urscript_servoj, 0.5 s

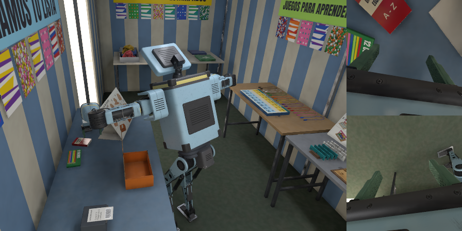R joints 93 88 -85 98 -92 75 -65, 390 -556 90, -1 1 -100, -97 26 1, 100. L joints 91 90 -81 109 85 -72 7, 390 516 106, 8 -1 -100, -21 -98 -1, 100. Torso joints 437. Base. Camera -1089 1046 1041, 67 -58 -46, -64 -77 4
servoj([1.6261, 1.5349, -1.4893, 1.7140, -1.6132, 1.3118, -1.1281]) # right
rq_move(24) # right
servoj([1.5830, 1.5783, -1.4189, 1.8978, 1.4755, -1.2641, 0.1199]) # left
rq_move(24) # left
set_torso([0.437])
set_base([0.000, 0.000, 0.0000])

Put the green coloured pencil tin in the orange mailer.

servoj([1.6259, 1.5336, -1.4896, 1.7117, -1.6129, 1.3117, -1.1294]) # right
servoj([1.5315, 1.6506, -1.4181, 1.7107, 1.5665, -1.2401, -0.2371]) # left
rq_move(1) # left
